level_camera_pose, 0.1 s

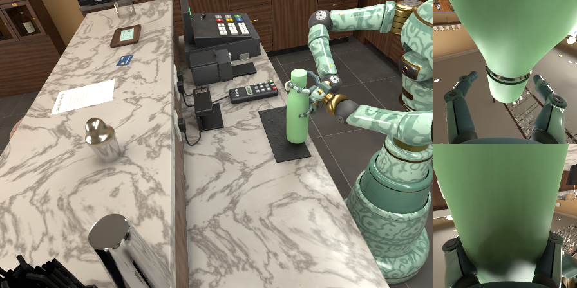R 162 617 793, -82 12 -56, 57 1 -82, 52, tips 0 -34 95, 0 29 96. L 178 502 803, -62 -30 72, -76 0 -65, 69, tips 0 41 96, 0 -38 97. Camera 768, -10 67 74, 99 15 0
R540654448418512444557501418052t500500500i500500500 L545625451438470572424500435069t500500500i500500500

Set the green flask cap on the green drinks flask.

R541654448418512444557501418037t500538488i500453475 L545625451438470572424500435066t500498500i500499500
